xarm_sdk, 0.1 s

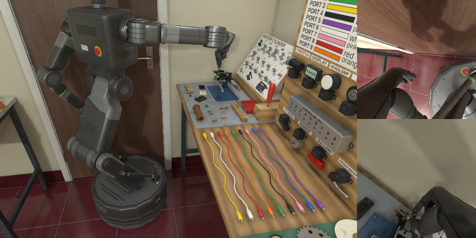R 586 -332 975, 7 -6 -100, 71 71 1, 2, tips 15 34 124, 16 57 126, 6 45 63, -10 43 56, -22 42 50. L -70 257 531, -11 -55 -83, 5 -84 54, 96, tips 15 12 123, 21 -106 124, 4 -106 125, -13 -107 122, -28 -104 102. Base. Camera -740 -973 1484, 68 50 -54, 59 -81 0
right.set_servo_cartesian([585.6, -331.6, 974.6, 179.3, 5.2, 135.0])
right.set_gripper_position(19)
right.move_thumb(14.9, 33.9, 124.0)
right.move_index(15.9, 57.2, 125.6)
right.move_middle(6.1, 45.1, 62.9)
right.move_ring(-10.4, 42.7, 55.6)
right.move_little(-22.0, 41.8, 50.4)
left.set_servo_cartesian([-70.3, 257.4, 531.4, 146.8, 6.8, -0.9])
left.set_gripper_position(850)
left.move_thumb(15.1, 12.0, 123.1)
left.move_index(21.1, -105.7, 124.2)
left.move_middle(4.0, -106.2, 125.3)
left.move_ring(-12.5, -106.9, 121.6)
left.move_little(-28.1, -104.4, 102.2)
base.move(0.0, 0.0, 0.0)

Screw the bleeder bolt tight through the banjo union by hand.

right.set_servo_cartesian([585.6, -332.3, 970.3, 179.2, 5.3, 135.0])
right.set_gripper_position(3)
right.move_thumb(17.0, 50.8, 118.8)
right.move_index(18.9, 40.2, 118.7)
right.move_middle(6.1, 45.0, 62.7)
right.move_ring(-10.6, 42.9, 55.3)
right.move_little(-21.3, 40.9, 50.9)
base.move(-0.1, 0.1, 0.0)
